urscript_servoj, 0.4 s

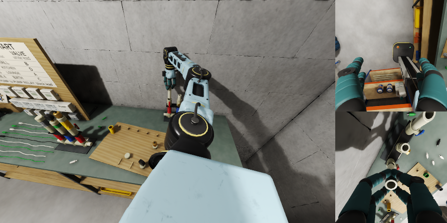R joints 99 96 -90 46 -96 96 0, 246 -758 300, 0 2 -100, -64 76 1, 0, tips 19 -5 130, 19 6 131, -19 6 131, -19 -5 131. L joints 133 77 -96 134 -57 109 -28, 292 258 446, 0 0 -100, 0 -100 0, 112, tips 19 66 131, 19 -66 131, -19 -66 131, -19 66 131. Torso joints 827. Base. Head -74 43. Camera 74 -82 713, 20 -71 -68, -96 -27 0
servoj([1.7295, 1.6738, -1.5763, 0.8111, -1.6735, 1.6817, 0.0028]) # right
rq_move(255) # right
set_thumb([0.019, -0.005, 0.130]) # right
set_index([0.019, 0.006, 0.131]) # right
set_middle([-0.019, 0.006, 0.131]) # right
set_ring([-0.019, -0.005, 0.131]) # right
servoj([2.3263, 1.3508, -1.6704, 2.3363, -0.9888, 1.9013, -0.4925]) # left
rq_move(0) # left
set_thumb([0.019, 0.066, 0.131]) # left
set_index([0.019, -0.066, 0.131]) # left
set_middle([-0.019, -0.066, 0.131]) # left
set_ring([-0.019, 0.066, 0.131]) # left
set_torso([0.827])
set_base([0.000, 0.000, 0.0000])
set_head([-1.2999, 0.7466])

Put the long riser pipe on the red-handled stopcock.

servoj([1.6932, 1.6861, -1.6371, 0.8244, -1.6056, 1.6127, 0.0084]) # right
set_thumb([0.019, 0.005, 0.126]) # right
set_index([0.019, -0.010, 0.123]) # right
set_middle([-0.019, -0.011, 0.122]) # right
set_ring([-0.019, 0.012, 0.122]) # right
set_base([0.000, 0.000, -0.0002])
set_head([-1.2969, 0.7470])
